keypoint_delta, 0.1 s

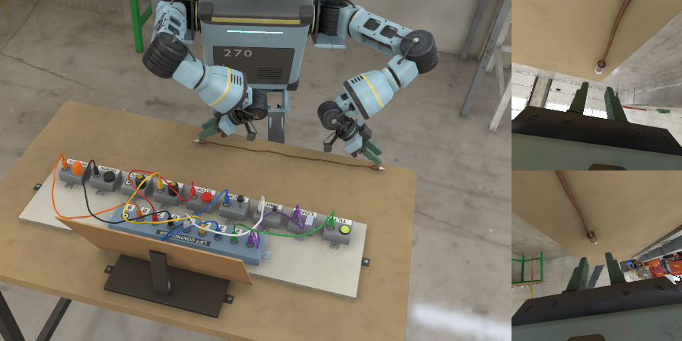R -113 1176 1348, -76 64 14, -18 1 -98, 32. L 422 1177 1256, 76 63 -13, 18 -1 98, 31. Base. Camera 1234, 3 71 71, 100 -4 0

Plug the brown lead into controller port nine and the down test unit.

R498521503498501486504501504 L499521500500500492501500506
